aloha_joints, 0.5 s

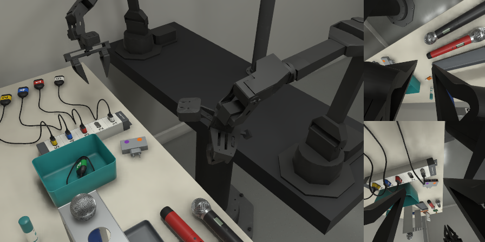R joints 29 9 101 31 57 -72, 404 -180 167, 2 51 -86, -100 7 1, 66. L joints 8 -9 108 14 71 -41, 393 373 226, 14 -26 -95, 72 69 -8, 26. Camera 800 783 812, -47 -60 -64, -78 62 0
[0.144, -0.162, 1.883, 0.251, 1.245, -0.715, 0.40, 0.502, 0.157, 1.770, 0.547, 0.990, -1.252, 1.00]

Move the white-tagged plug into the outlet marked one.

[0.144, -0.162, 1.883, 0.251, 1.245, -0.715, 0.40, 0.471, 0.100, 1.781, 0.539, 1.050, -1.262, 1.00]
